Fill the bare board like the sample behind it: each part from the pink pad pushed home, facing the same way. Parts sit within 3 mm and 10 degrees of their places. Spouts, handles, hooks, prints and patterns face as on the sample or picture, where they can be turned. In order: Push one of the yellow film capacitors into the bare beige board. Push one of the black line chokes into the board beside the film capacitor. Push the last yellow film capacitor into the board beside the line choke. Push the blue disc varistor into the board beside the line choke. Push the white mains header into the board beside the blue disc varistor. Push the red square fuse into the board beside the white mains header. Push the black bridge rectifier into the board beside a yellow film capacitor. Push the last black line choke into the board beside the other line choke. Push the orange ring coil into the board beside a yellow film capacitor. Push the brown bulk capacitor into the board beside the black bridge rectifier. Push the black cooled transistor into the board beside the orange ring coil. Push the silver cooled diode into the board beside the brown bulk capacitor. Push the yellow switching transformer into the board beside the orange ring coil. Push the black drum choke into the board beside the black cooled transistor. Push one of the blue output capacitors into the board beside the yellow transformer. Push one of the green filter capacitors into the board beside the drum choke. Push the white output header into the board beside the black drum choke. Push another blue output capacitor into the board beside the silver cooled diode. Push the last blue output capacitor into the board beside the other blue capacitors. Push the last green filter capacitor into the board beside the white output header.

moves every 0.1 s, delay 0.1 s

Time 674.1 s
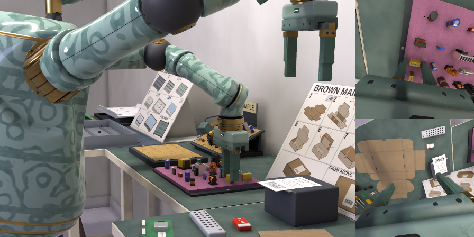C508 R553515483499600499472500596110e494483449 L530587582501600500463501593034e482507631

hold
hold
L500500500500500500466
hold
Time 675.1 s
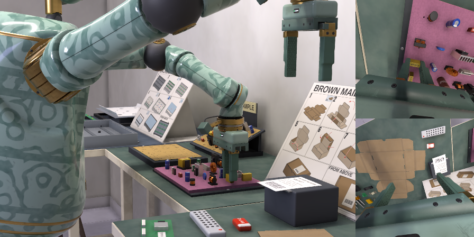C508 R553515483499600499472500596110e494483449 L530586582501600500463501593024e482506632

L499494500
L499497500
hold
hold
hold
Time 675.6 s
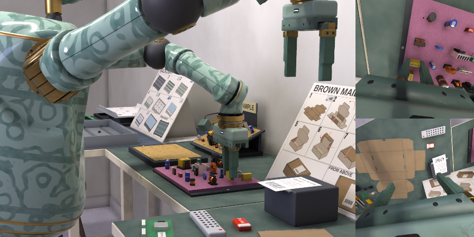C508 R553515483499600499472500596110e494483449 L530585582501600500463501593024e482505632

L498494503
L497487508
L493477520
L489473532e487477531
L485479543e482479539
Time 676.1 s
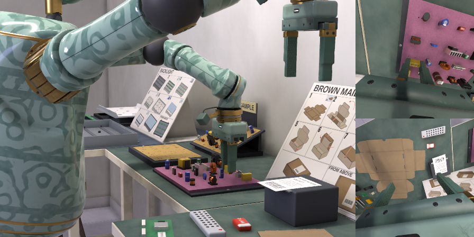C508 R553515483499600499472500596110e494483449 L529580586501600500463501593024e480502636

L483489550
L482495554
L482499554
L482500553
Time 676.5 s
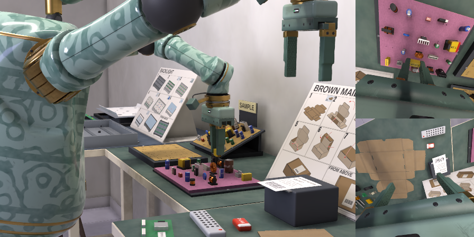C508 R553515484499600499472500596110e494483449 L522574609502600499463501593024e469495658

L481500554
L482500553
L482500553500499501500
L482500553
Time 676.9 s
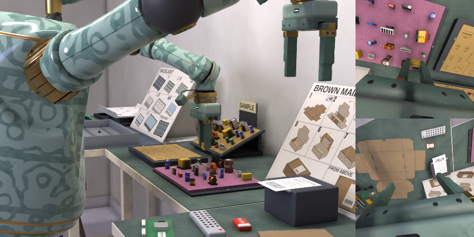C508 R553515483499600499472500596110e494483449 L515574628502600500463501593024e459496670

L482499553
L482499552
L482500552
L483500552
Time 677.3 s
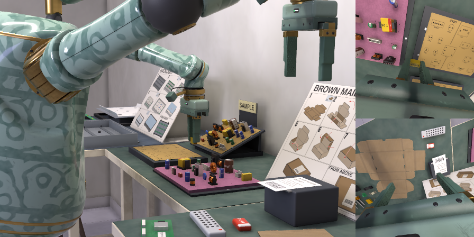C508 R553515484499600499472500596110e494483449 L507574654501600500462501593024e441499684

L483500552e470505514
L483499552e473502511
L483499551
L482502552
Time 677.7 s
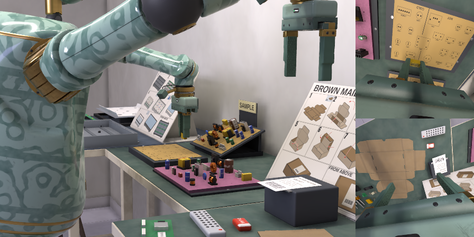C508 R553515484499600499472500596110e494483449 L500574676501600500462501593024e429501689

L483505551
L485512545
L487518537
L492516524
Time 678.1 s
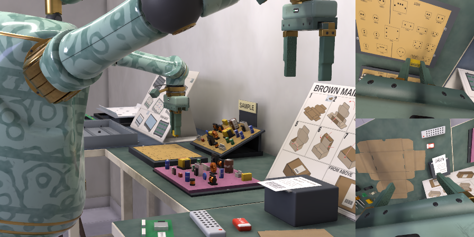C508 R553515484499600499472500596110e494483449 L494577694501600500462500593024e423505691

L496511513
L498505505
hold
hold
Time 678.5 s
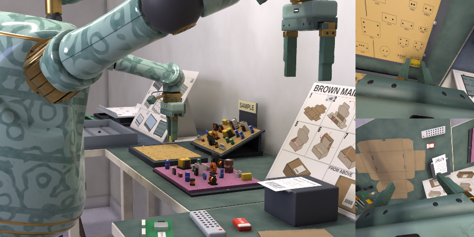C508 R553515484499600499472500596110e494483449 L492582702501600501462500593024e422507691

hold
L500503500500501500500
L500506500499501501500
L500507500
L500505500
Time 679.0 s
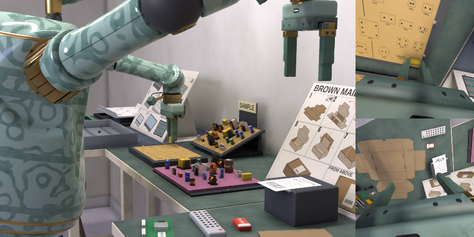C508 R553515484499600499472500596110e494483450 L492584702500600500463500593024e423508691

L500505500
L500508500
L500510500
L500511501
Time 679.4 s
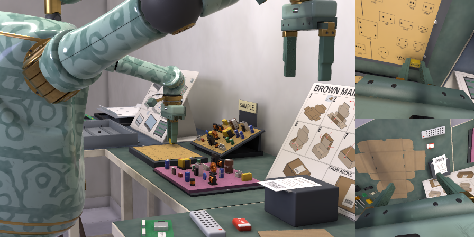C508 R553515483499600499472500596110e494483450 L492584702500600500463500593024e424508691

L500512501
L500511501500500500500
hold
hold
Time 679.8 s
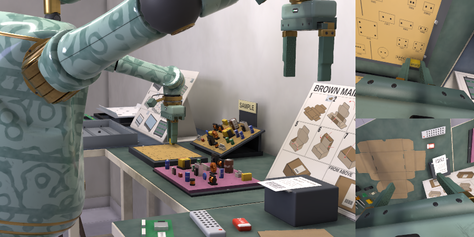C508 R553515483499600500472500596110e494483450 L492585702500600500463500593024e424508691

L500515501
L500518501
L500519501
L499519501
L499519501
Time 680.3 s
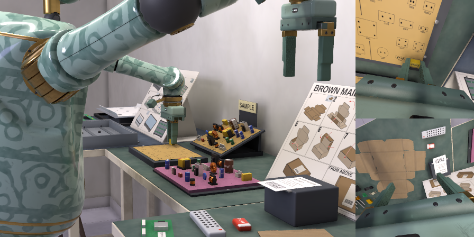C508 R552515483499600500472500596110e494483450 L492585702501600501463500593024e424509691

hold
hold
L499512501
L499507500
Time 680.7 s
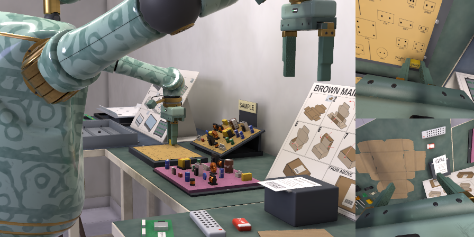C508 R553515483499600500472500596110e494483450 L492586702501600501463500593024e424509691

L500504500
L500501500
hold
L500500500500500500510
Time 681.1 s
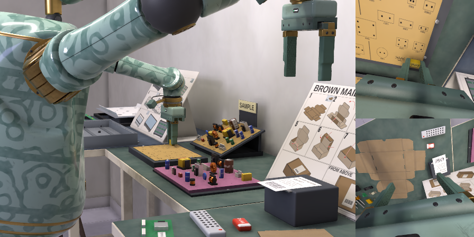C508 R553515483499600499472500596110e494483449 L492586702501600500463500593024e423509691

L500500500500500500506
hold
L499497500
L499493500
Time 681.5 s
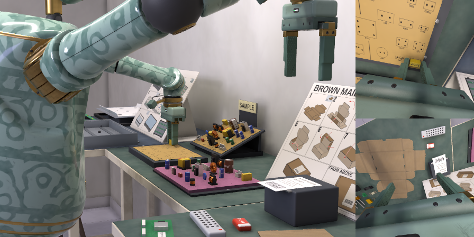C508 R553515483499600499472500596110e494483449 L492585702501600500463500593030e423509691

L499488500
L500484499e499492500
L501483496e499492500
L502484490e500493500
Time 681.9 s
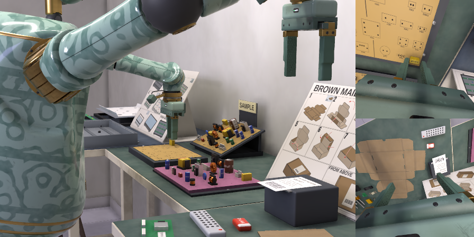C508 R553515484499600499472500596110e494483450 L492579701501600500463500593030e422506691

L504489478e501493499
L507493466500500500503
L509497455
L510500448
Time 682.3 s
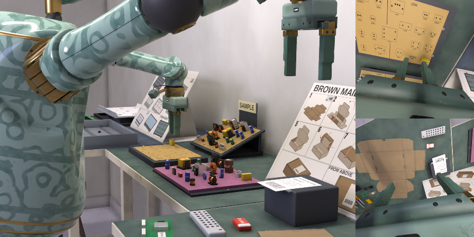C508 R553515483499600499472500596110e494483449 L495576688501600501463500593033e424504690

L512500444
L512500444
L512499445
L512499445e529489487
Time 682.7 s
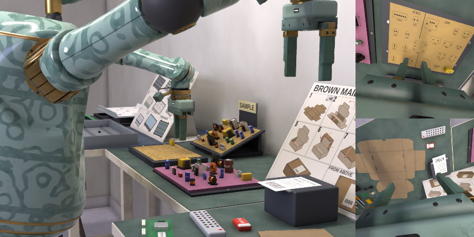C508 R553515484499600499472500596110e494483450 L500576665501600500463500593033e433501687

L512500445e532490484
L511500444
L511500444
L512499445
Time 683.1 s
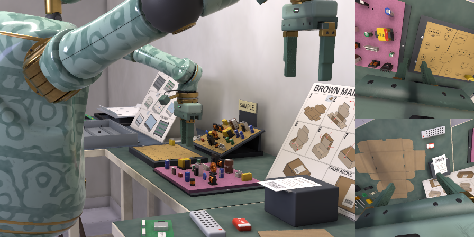C508 R553515484499600499472500596110e494483449 L504576644501600500463500593033e444498682

L512499445
L512499445
L512500445
L512500444
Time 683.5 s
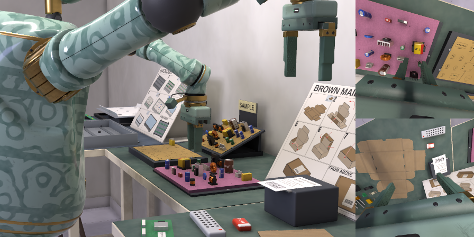C508 R553515484499600499472501596110e494483449 L509576620500600500463500593033e459496670

L511500445
L511500444
L512503445500500499500
L512506448
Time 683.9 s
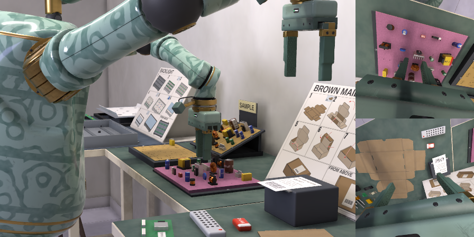C508 R553515483499600499472501596110e494483449 L514577597500600499463500593033e472495654

L510508455
L507509465
L504508479
L502505490
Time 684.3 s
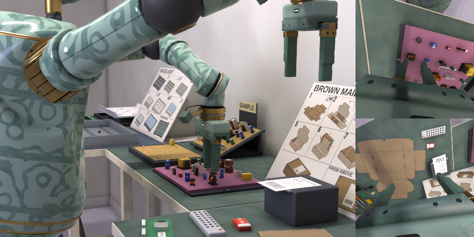C508 R553515483499600499472500596110e494483449 L518580579500600500463500593033e480499637

hold
L500500500
hold
hold
L500505500
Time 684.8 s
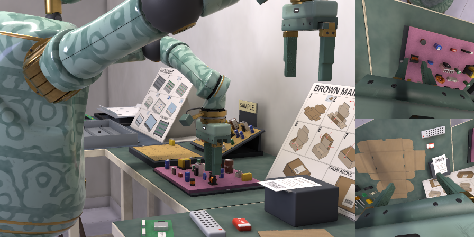C508 R553515483499600499472500596110e494483449 L518581578500600499463501593033e480500635

L500510499
L500512499
L500511500
L500508501500499499500
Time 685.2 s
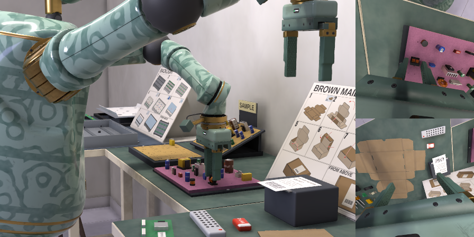C508 R553515483499600499472500596110e494483449 L518586578500600499463501593033e481503634

L499505500
hold
hold
L500499501500500500467
hold
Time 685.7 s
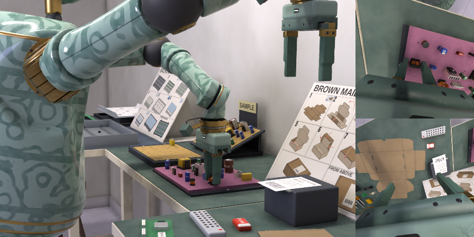C508 R553515483499600499472500596110e494483449 L518587578501600499462501593033e481504634

hold
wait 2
L499498500
L499496500
L500494500
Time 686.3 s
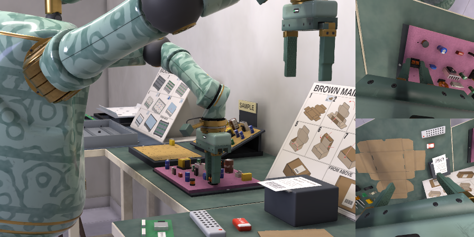C508 R553515483499600499472500596110e494483449 L518587578501600499462501593023e481504634

L500494500
hold
L499498499
hold
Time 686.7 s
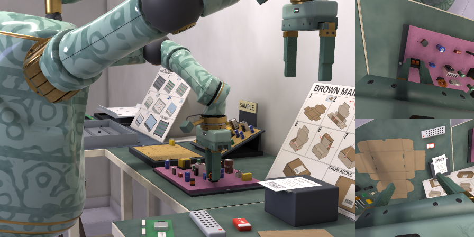C508 R553515483499600499472500596110e494483449 L518585578501600499462501593023e481502634

hold
L499497502
L498493505
L495487514
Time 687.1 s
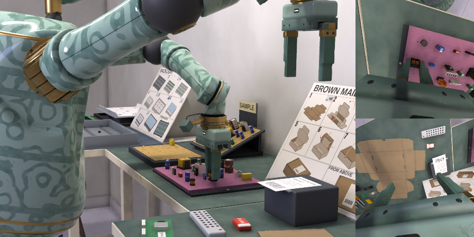C508 R553515483499600499472500596110e494483449 L518584579501600499462501593023e481501635

L491483526
L488481539
L485481548
L483486552
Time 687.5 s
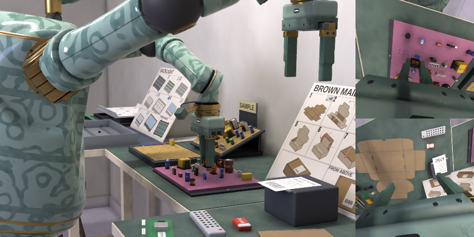C508 R553515484499600499472500596110e494483449 L514576593502600499462502593023e474495649

L483491554
L483496554
L483499554
L483500554
